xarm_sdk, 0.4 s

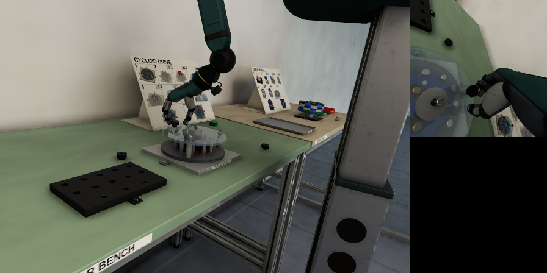R 435 22 89, 10 -24 -97, 93 38 0, 32, tips 16 25 124, 25 74 126, 6 70 125. Base. Camera 16 809 297, 36 -89 -27, -91 -41 12
arm.set_servo_cartesian([434.8, 22.3, 88.7, 179.8, 15.1, 112.2])
arm.set_gripper_position(281)
arm.move_thumb(15.7, 25.3, 124.0)
arm.move_index(24.9, 74.5, 126.1)
arm.move_middle(6.3, 69.7, 125.3)
base.move(0.0, 0.0, 0.0)

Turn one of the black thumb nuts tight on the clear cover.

arm.set_servo_cartesian([449.7, 48.1, 88.6, 179.7, 15.0, 115.7])
arm.set_gripper_position(258)
arm.move_thumb(15.4, 24.8, 124.1)
arm.move_index(23.6, 68.0, 125.0)
arm.move_middle(6.2, 69.5, 125.3)
base.move(-0.2, 0.0, -0.1)
